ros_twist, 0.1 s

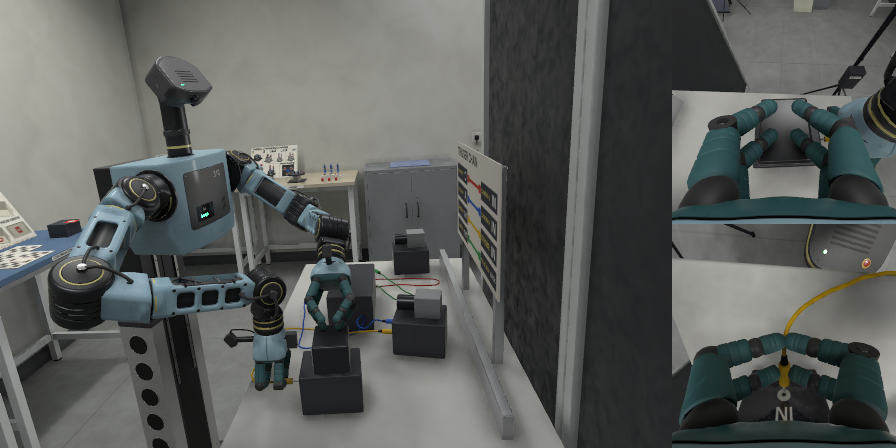R 381 -292 886, -2 -1 -100, -23 97 0, 0, tips 19 -6 110, 19 8 110, -19 12 108, -19 -11 108. L 500 -257 1025, 15 -78 -61, -98 -19 0, 14, tips 19 15 131, 19 -15 131, -19 -14 131, -19 15 131. Base. Camera 747 -1011 1434, -27 93 -26, 96 26 -8

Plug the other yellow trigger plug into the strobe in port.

right_twist: {linear: {x: 0.027, y: 0.010, z: 0.003}, angular: {x: 0.00, y: 0.00, z: 0.00}}
right_gripper: {position: 0.000}
right_thumb: {thumb_x: 0.000, thumb_y: 0.000, thumb_z: 0.000}
right_index: {index_x: 0.000, index_y: 0.000, index_z: 0.000}
right_middle: {middle_x: 0.000, middle_y: 0.000, middle_z: 0.000}
right_ring: {ring_x: 0.000, ring_y: 0.000, ring_z: 0.000}
left_twist: {linear: {x: 0.000, y: 0.000, z: 0.000}, angular: {x: 0.00, y: 0.00, z: 0.00}}
left_gripper: {position: 0.014}
left_thumb: {thumb_x: 0.000, thumb_y: 0.000, thumb_z: 0.000}
left_index: {index_x: 0.000, index_y: 0.000, index_z: 0.000}
left_middle: {middle_x: 0.000, middle_y: 0.000, middle_z: 0.000}
left_ring: {ring_x: 0.000, ring_y: 0.000, ring_z: 0.000}
cmd_vel: {linear: {x: 0.000, y: 0.000}, angular: {z: 0.00}}
